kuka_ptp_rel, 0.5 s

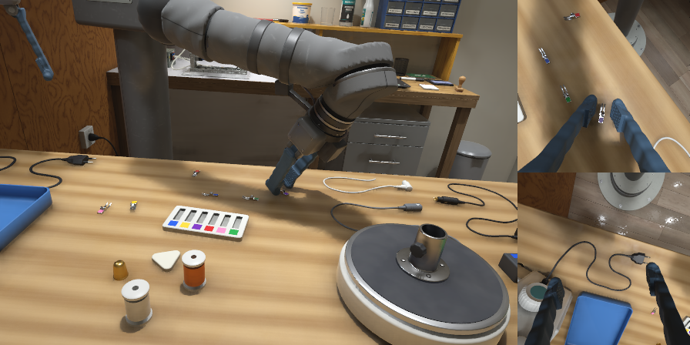R joints 83 -4 -80 81 124 -123 74, 473 136 176, 0 0 -100, -79 62 0, 124. L joints 69 24 101 70 41 140 102, 295 626 21, -14 -48 -87, -96 29 0, 22. Camera 824 841 319, -80 -40 -44, -47 88 5

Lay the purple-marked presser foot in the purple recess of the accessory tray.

L: PTP_REL {A1 -0.07, A2 0.01, A3 -0.03, A4 -0.03, A5 0.02, A6 0.10, A7 -0.07}
L: GRIP(12.1)
